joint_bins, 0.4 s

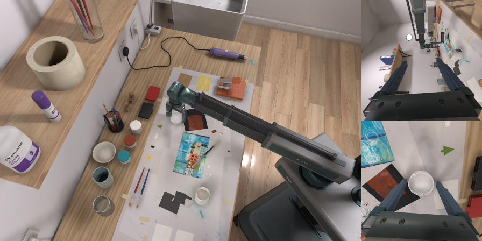R joints 60 162 134 0 -90 90, 403 -771 16, 0 1 -100, 51 -86 -1, 80. L joints -3 64 45 90 -102 0, 498 -89 255, -26 -97 0, 0 0 -100, 80. Torso joints 526. Camera 741 -158 1252, -25 -41 -88, -87 50 1

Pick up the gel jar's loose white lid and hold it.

128 128 128 128 128 128 127 128 128 128 128 128 128 255 129
